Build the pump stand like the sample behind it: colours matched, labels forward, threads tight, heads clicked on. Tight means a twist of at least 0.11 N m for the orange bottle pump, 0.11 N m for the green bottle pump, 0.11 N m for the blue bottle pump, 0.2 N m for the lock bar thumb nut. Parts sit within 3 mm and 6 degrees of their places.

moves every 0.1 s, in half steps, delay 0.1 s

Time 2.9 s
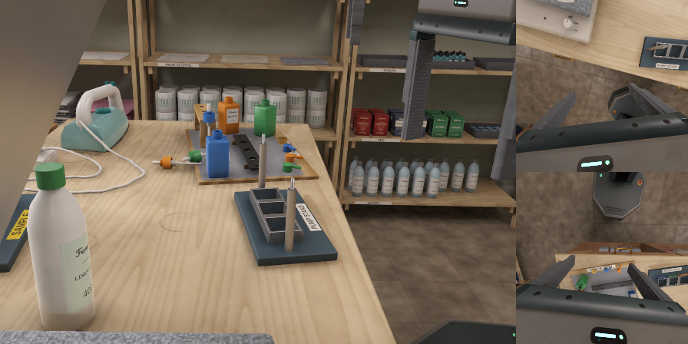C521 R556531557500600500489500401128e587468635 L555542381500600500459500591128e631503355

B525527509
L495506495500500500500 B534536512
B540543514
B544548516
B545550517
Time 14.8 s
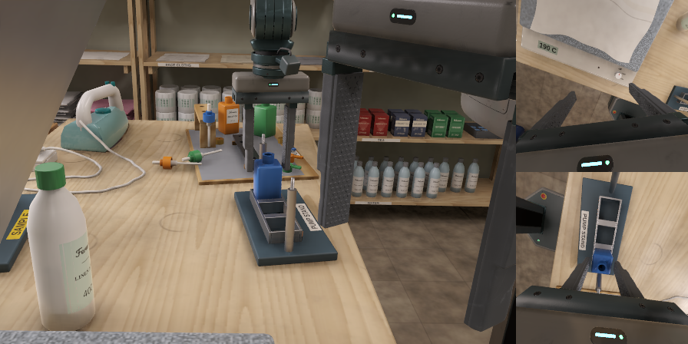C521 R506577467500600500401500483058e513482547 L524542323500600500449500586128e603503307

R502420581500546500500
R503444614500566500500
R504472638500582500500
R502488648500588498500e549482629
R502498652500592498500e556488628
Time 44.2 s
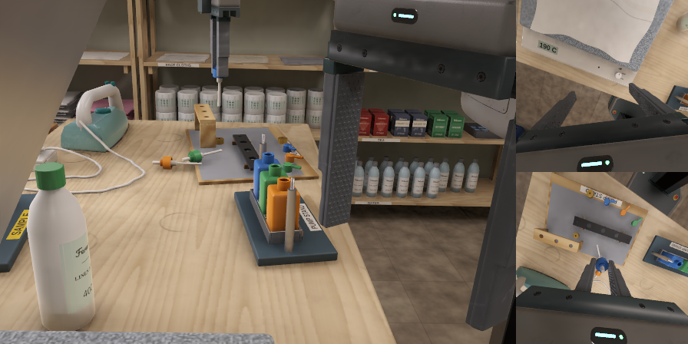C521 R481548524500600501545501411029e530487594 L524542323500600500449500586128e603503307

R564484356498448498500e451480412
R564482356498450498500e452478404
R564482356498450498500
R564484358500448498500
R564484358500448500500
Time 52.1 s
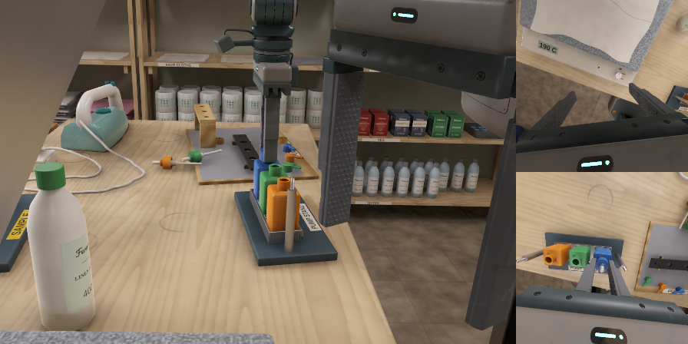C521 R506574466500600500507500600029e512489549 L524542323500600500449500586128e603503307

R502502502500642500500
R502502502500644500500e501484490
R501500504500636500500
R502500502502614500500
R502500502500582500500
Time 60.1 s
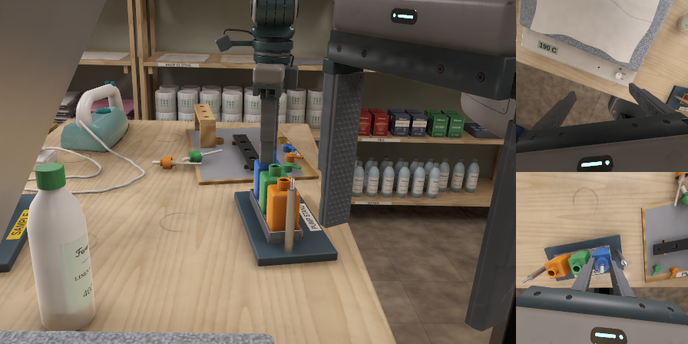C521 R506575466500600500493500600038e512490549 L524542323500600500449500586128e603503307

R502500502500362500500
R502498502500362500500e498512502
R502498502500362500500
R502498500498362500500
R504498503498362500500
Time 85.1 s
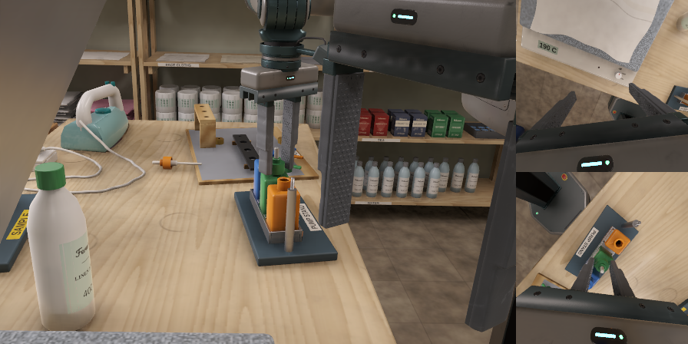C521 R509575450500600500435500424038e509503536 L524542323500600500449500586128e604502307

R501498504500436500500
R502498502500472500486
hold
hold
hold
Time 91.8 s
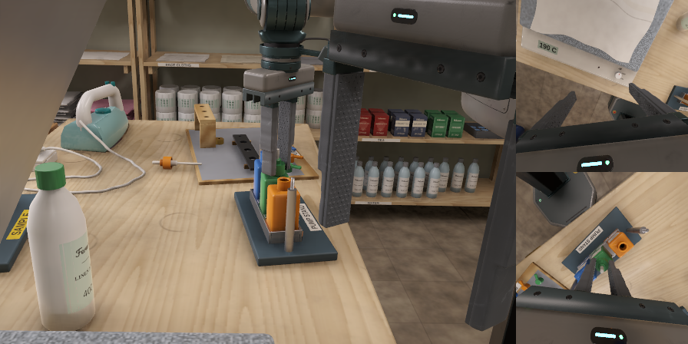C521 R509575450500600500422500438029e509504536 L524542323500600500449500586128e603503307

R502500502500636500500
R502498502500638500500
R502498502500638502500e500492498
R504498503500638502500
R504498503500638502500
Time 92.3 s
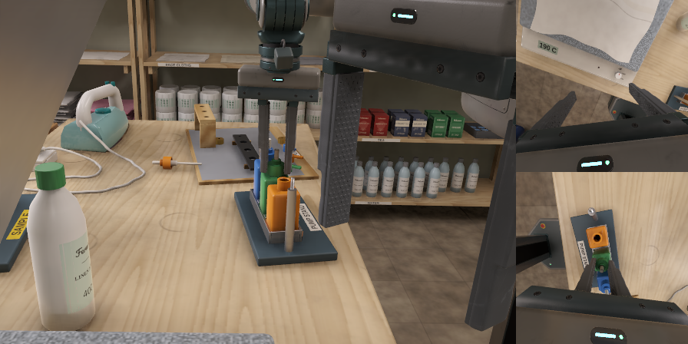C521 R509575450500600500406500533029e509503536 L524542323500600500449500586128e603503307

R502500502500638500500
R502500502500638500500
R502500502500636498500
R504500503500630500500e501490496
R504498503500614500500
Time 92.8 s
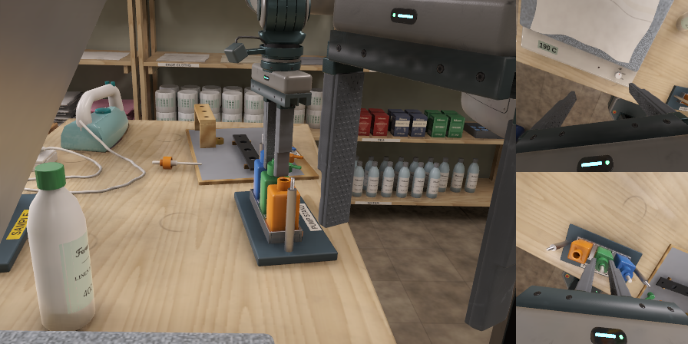C521 R509575450500600500477500597029e509502536 L524542323500600500449500586128e603503307

R504498503500596500500
R504498503500580498500
R504498503500570498500
R504498503500564498500
R504498503500552498500
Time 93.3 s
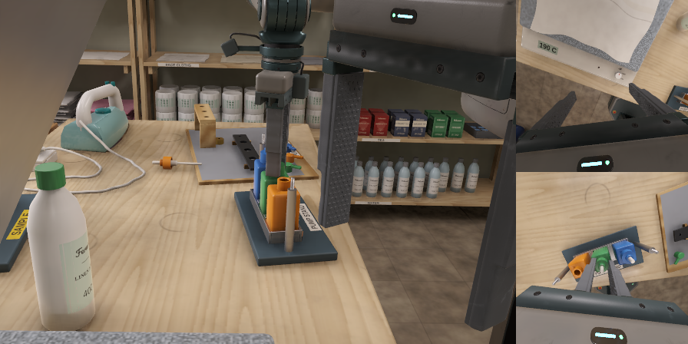C521 R509575450500600500532501595029e509500536 L524542323500600500449500586128e603503307

R502498502500536500500
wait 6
R500500502
hold
hold
R500498502500502500512
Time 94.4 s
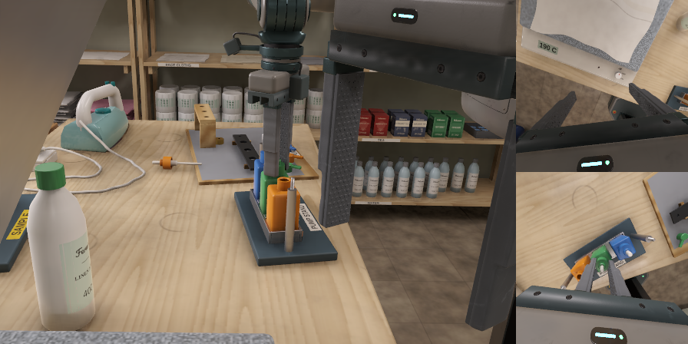C521 R509575450500600500549500587028e509500536 L524542323500600500449500586128e603503307

hold
hold
hold
R504498503
hold
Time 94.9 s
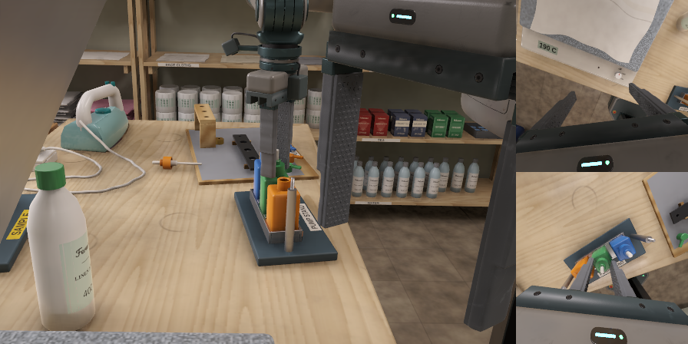C521 R509575450500600500549500587040e509500536 L524542323500600500449500586128e603503307

hold
hold
R502476502
R502450502
R497414506
R490396515500498500503
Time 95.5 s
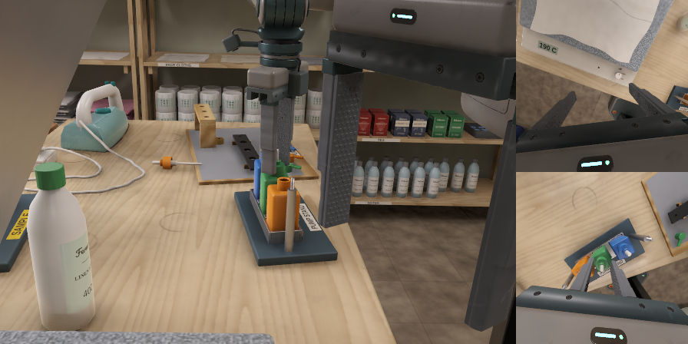C521 R509571451500600500550500587040e510496536 L524542323500600500449500586128e603503307

R467400542500492498500
R443420570501486496500
R419458595499480492500
R407492609499478492503
R402514613499476492500
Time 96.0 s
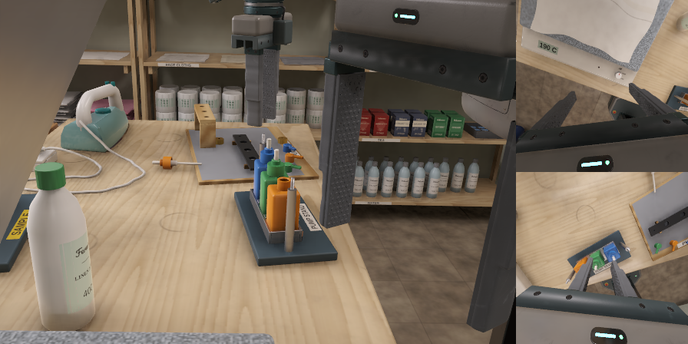C521 R498554462503600500542499591046e512490548 L524542323500600500449500586128e603503307

R402522615499476494500
R402522613499476494500
R404520613499476494505
R404522613499476494500
R402522613499476494500
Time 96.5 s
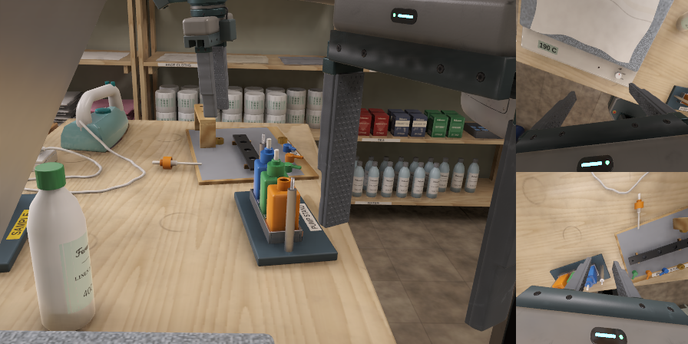C521 R477559486510600500525498597051e513497561 L524542323500600500449500586128e603503307

R402522615497476493500
R402524613497478493504
R409530608497478493500
R416542599499480496500
R434560577498484498500
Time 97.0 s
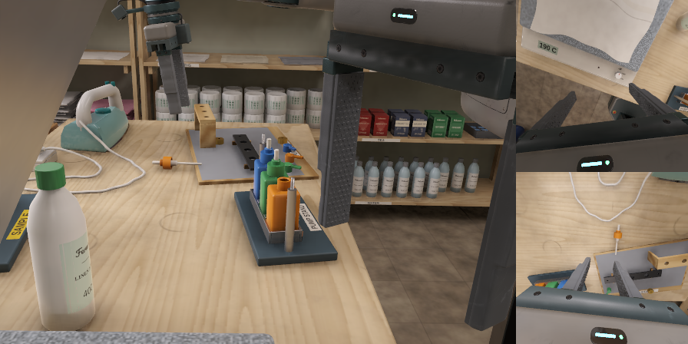C521 R456564509516599499509500600055e513502562 L524542323500600500449500586128e603503307

R453574556500488498500
R473584532
R487588516
R497580506500498502500
R502566502
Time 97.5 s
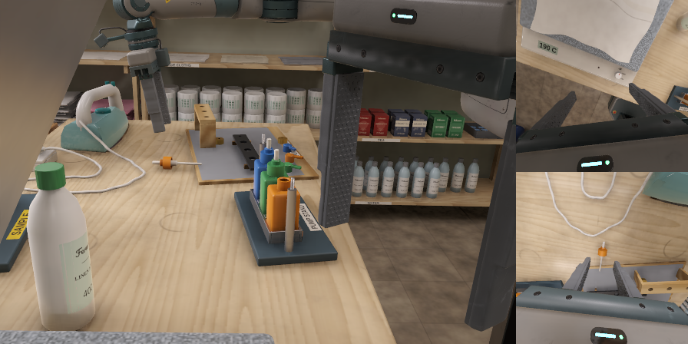C521 R448581519518598500502500600055e512511558 L524542323500600500449500586128e603503307

R502542502
hold
hold
hold
hold
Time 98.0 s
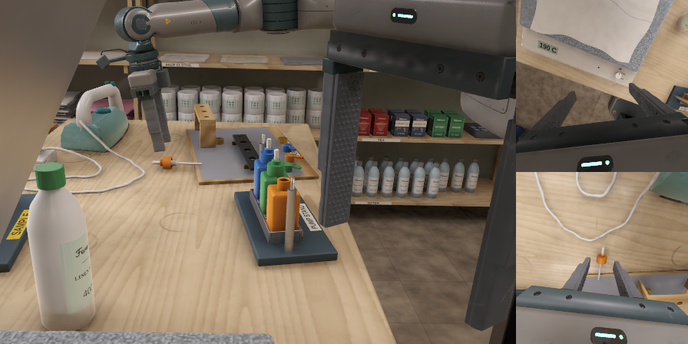C521 R447588519518598500501500600055e512514557 L524542323500600500449500586128e603503307

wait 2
R506514503
R510532501
R512550502
R512554502500500500489
R510548501
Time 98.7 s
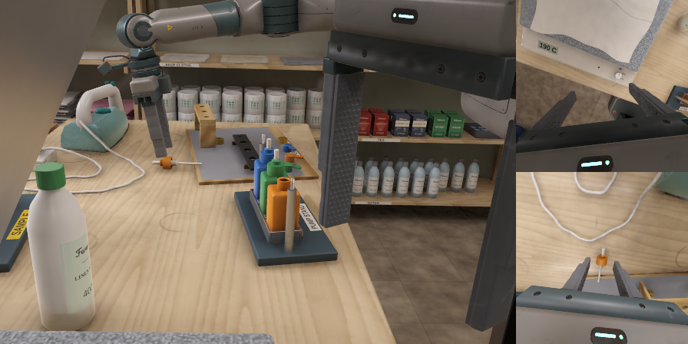C521 R448594519518598500501500600055e512518558 L524542323500600500449500586128e603503307

R510538501
R508522501
hold
hold
R504498503500500500491
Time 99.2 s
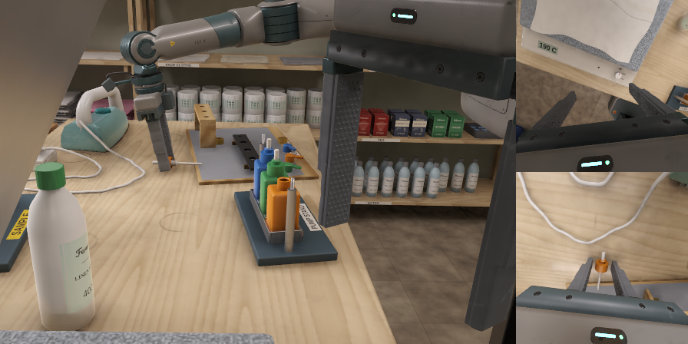C521 R450600519518598500501500600044e513521558 L524542323500600500449500586128e603503307

hold
hold
R502498500
R502498500500500502489
hold
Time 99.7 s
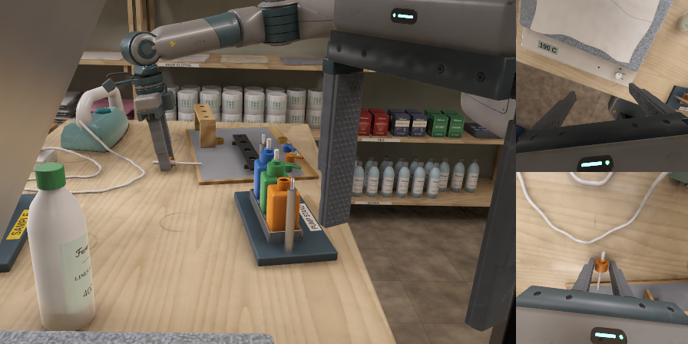C521 R450600519518598500501500600029e513521558 L524542323500600500449500586128e603503307

hold
hold
R502498502500500500494
hold
hold
hold
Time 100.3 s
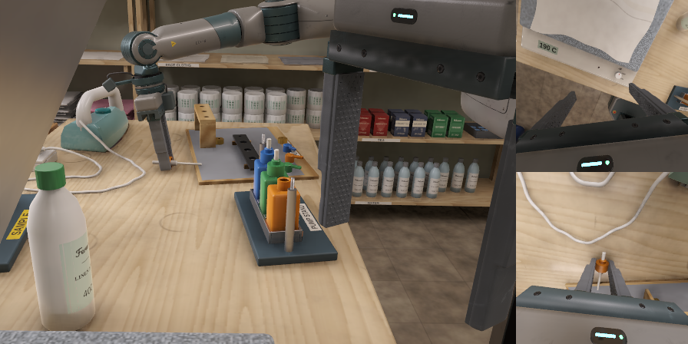C521 R450600519517599500501500600029e513521559 L524542323500600500449500586128e603503307

R504474503
R506448499500498500500
R512412490496488497500
R522394475493474495500
R540390451487452492500
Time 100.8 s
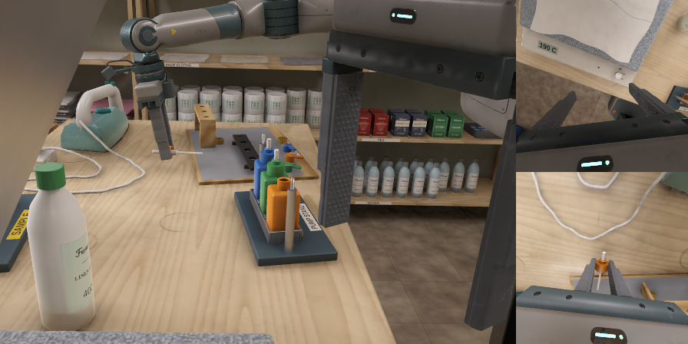C521 R450591518518598500498501600029e513517560 L524542324500600500449500586128e603503307

R557400430479432489500
R570420413473418488500
R575436406470412487500
R577446404468410487500
R577448404466410487500
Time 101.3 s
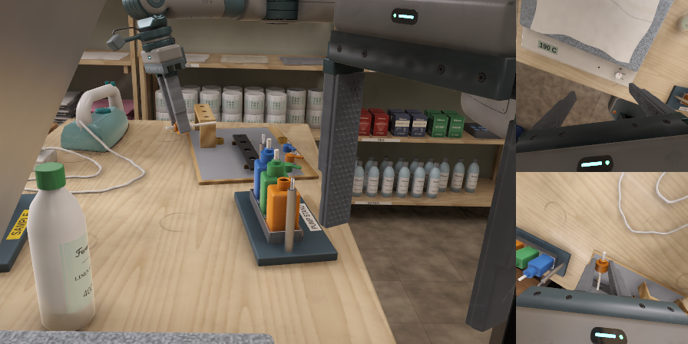C521 R464572499527596495443520580029e512509557 L524542323500600500449500586128e603503307

R577448404462414484500
R577450406456416481500e490492448
R577450406453420479500e490490446
R574448408447422478500e492486442 Le495496503
R574448410443426477500e492498442
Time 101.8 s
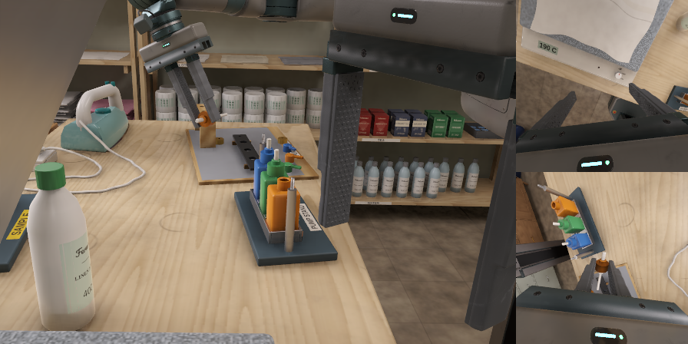C521 R480562479545589488414546522029e510507548 L524542323500600500449500586128e603503307

R574448412437430476500e493502438 Le496498501
R572448414433434474500e495514437
R572450414429438473500e498528435
R571448416425444473500
R569448417423450472500
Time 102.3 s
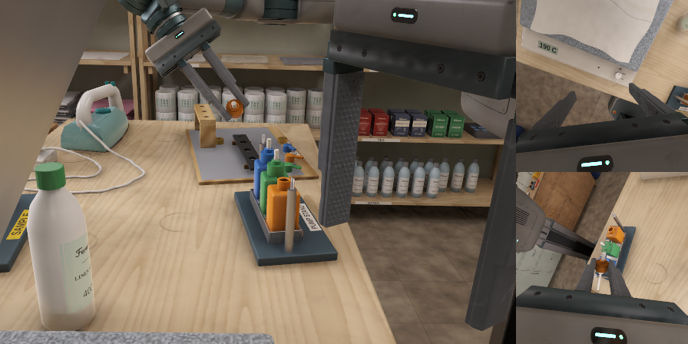C521 R495551459568569476429555456029e509510536 L524542323500600500449500586128e603503307

R569444419419456472500
R567446419417460471500
R566454421413466473500
R564468423413472475500
R556502434422480478500
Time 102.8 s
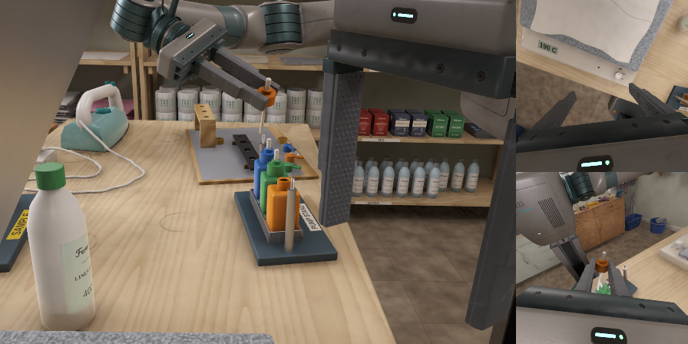C521 R508541442588535467457524413029e511525523 L524542323500600500449500586128e603503307

R544532448436488482500
R529554468459494488500
R516556486479498493500
R509540497
hold
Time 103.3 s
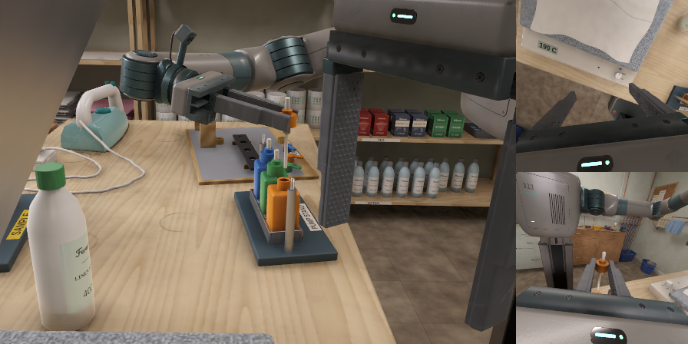C521 R514550434592516464464500407029e515540517 L524542323500600500449500586128e603503307

hold
hold
hold
R504510503500500502500
R504522503499500504500
R504532503
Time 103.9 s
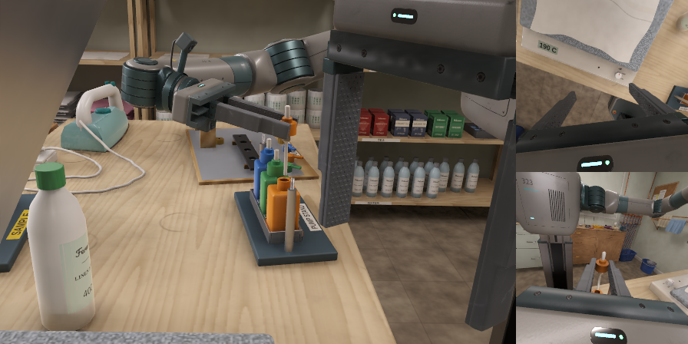C521 R514552434592517464464500407029e515540516 L524542323500600500449500586128e603503307

R504538503
R504550503
R504560503
R504560503
R504556503
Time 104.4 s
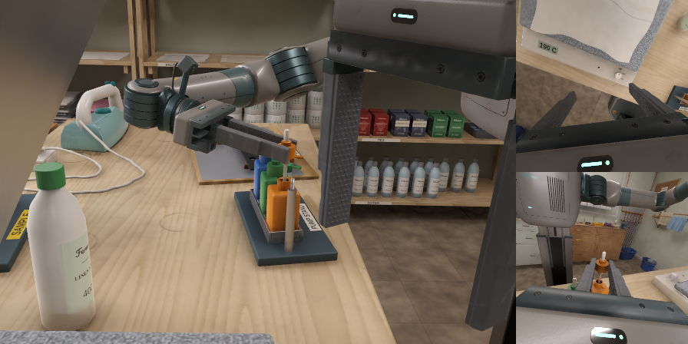C521 R514563434592517464464500407029e517545514 L524542323500600500449500586128e603503307

R504546503
R504540503
R502530502
R504522503
R504512503
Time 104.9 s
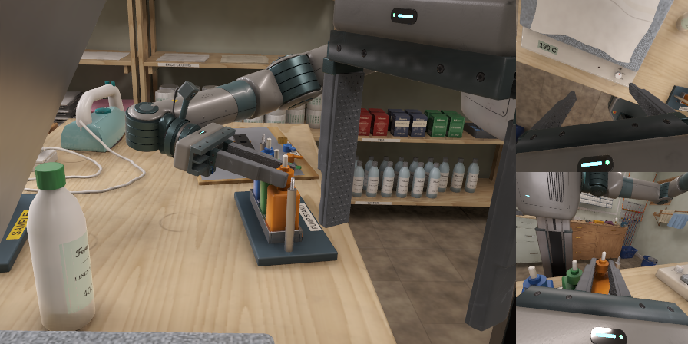C521 R514572434592518464464500407029e519548511 L524542323500600500449500586128e603503307

hold
hold
hold
hold
R502500502502500500510
R502500502502500500509
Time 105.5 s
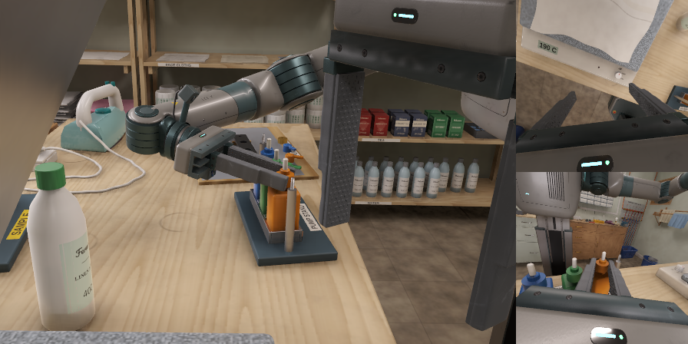C521 R514572434592518464464500407029e519548511 L524542323500600500449500586128e603503307

R504498503500500500500
hold
R505496505
hold
hold
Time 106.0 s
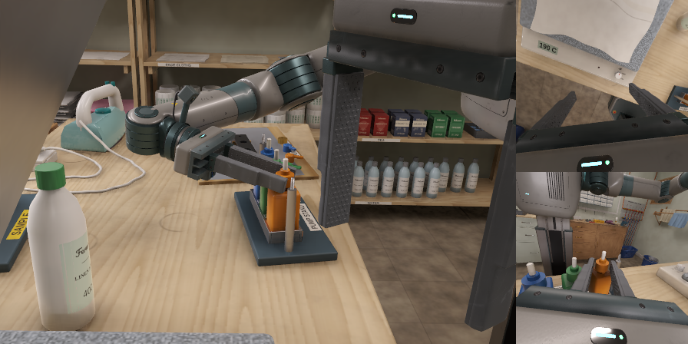C521 R514573434592518464464500407038e519548511 L524542323500600500449500586128e603503307

hold
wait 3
R506496503
hold
hold
hold
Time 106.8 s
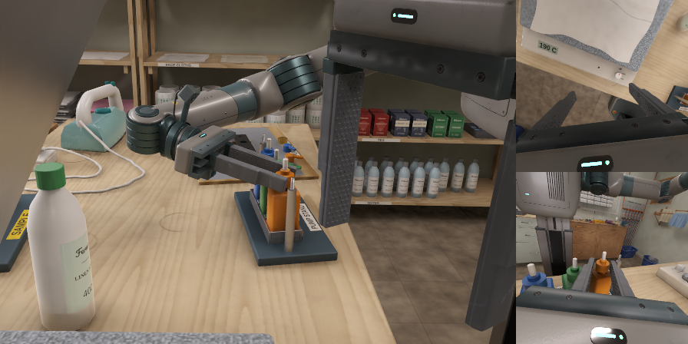C521 R514572434592518464464500407038e519548511 L524542323500600500449500586128e603503307

R504498503506500517500
R502498502515500537500
R502498502525500562500
R499498504531500579500
R497500506534500594500
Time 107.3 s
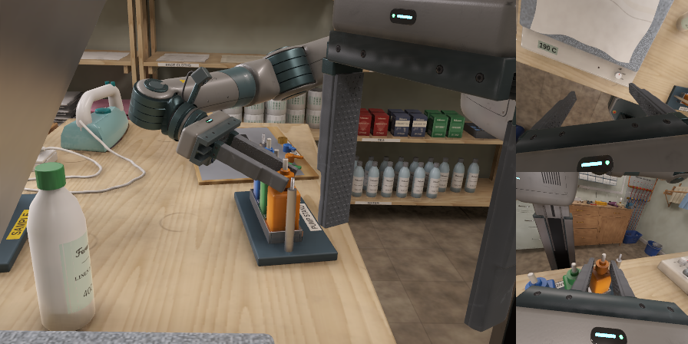C521 R514573434585541467464501407038e516544517 L524542323500600500449500586128e603503307

R495500505533496602500
R495502505523482601500
R495500505510462595500e484396500
R495500505496436578500
R497500506489416561500
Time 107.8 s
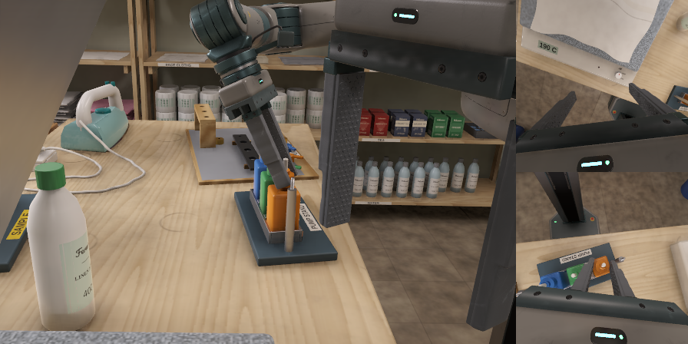C521 R513573435537592486478494403038e510522527 L524542323500600500449500586128e603503307

R499500504487400545500
R499500504488390537500
R500498502489380531500
R502498502492372529500
R502500502496374526500
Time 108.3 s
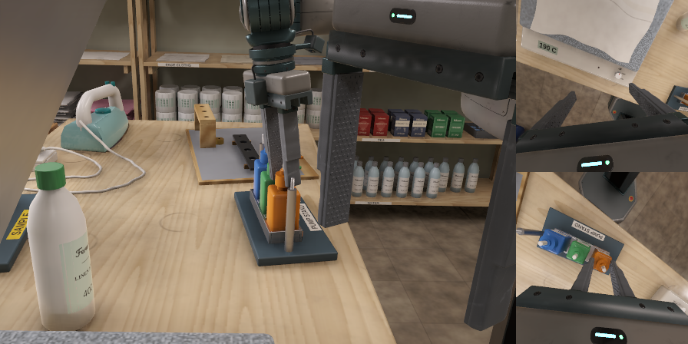C521 R512574435511599496562490423038e510514523 L524542323500600500449500586128e603503307

R502500502499384522500
R500500502502408516500
R502498502502432510500
R502498502503462507500
R502498502502482502500
